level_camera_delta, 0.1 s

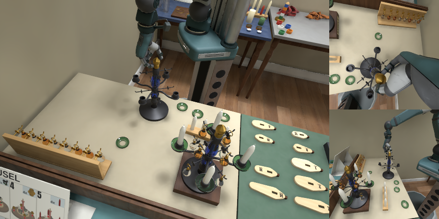R 1 487 714, 53 80 29, -70 61 -38, 21, tips 15 22 124, 15 70 125, 6 45 63. Base. Camera 785, 6 73 68, 100 -8 0

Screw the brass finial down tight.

R501500499500441500499t500500500i500500500m500500502 B500500500
